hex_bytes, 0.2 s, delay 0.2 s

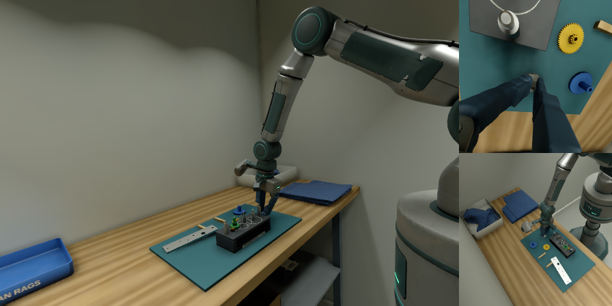R 98 341 813, -12 98 13, -66 -18 73, 8. Base. Camera 370, -1 13 99, 100 8 0

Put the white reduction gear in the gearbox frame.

8F580B601800800800FF1800800800
